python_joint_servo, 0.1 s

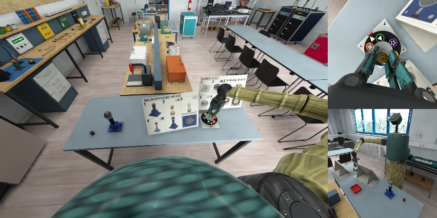R joints 94 80 66 115 82 72 -80, 587 -488 973, 0 0 -100, 89 45 0, 26. Torso joints 816. Base. Head -10 50. Camera 126 -15 1660, 63 -11 -77, -17 -98 0
arm.servo_j([1.646, 1.388, 1.156, 2.002, 1.436, 1.256, -1.402])
arm.gripper.move(0.026)
torso.move(0.816)
base.move(0.000, 0.000, 0.000)
head.move(-0.176, 0.873)

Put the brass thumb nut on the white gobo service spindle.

arm.servo_j([1.637, 1.382, 1.147, 1.994, 1.428, 1.239, -1.401])
arm.gripper.move(0.000)
